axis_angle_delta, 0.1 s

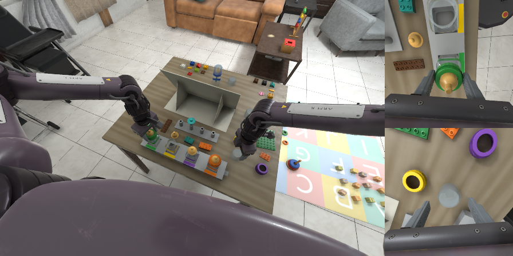R 450 -130 77, 0 0 -100, -93 -36 0, 76. L 413 301 110, 1 0 -100, -94 33 -1, 55. Base. Head 14 57. Camera 124 18 717, 52 13 -84, 25 -97 0

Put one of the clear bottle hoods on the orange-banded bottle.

right position: 0.0 0.0 0.0
left position: -0.1 0.0 0.0; rotation: -0.23 0.72 -0.66 0.8; gripper: 7.2
base: 0.0 0.0 0.0
